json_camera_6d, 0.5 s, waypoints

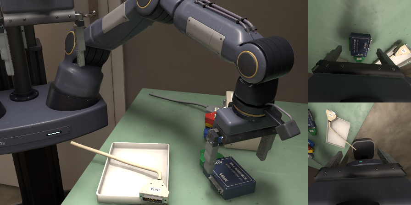R -191 -70 589, 0 90 44, -92 17 -35, 110. L 163 113 657, -6 81 58, -94 15 -31, 110. Camera 460, 0 -90 -43
{"right": {"position": [-0.191, -0.070, 0.589], "rotation": [0.389, 0.401, -0.829, -0.921, 0.169, -0.351], "gripper": 0.110}, "left": {"position": [0.163, 0.113, 0.657], "rotation": [0.338, 0.561, -0.755, -0.939, 0.152, -0.308], "gripper": 0.110}}

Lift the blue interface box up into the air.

{"right": {"position": [-0.191, -0.070, 0.589], "rotation": [0.389, 0.400, -0.830, -0.921, 0.169, -0.350], "gripper": 0.110}, "left": {"position": [0.159, 0.157, 0.687], "rotation": [0.330, 0.556, -0.763, -0.942, 0.144, -0.302], "gripper": 0.110}}
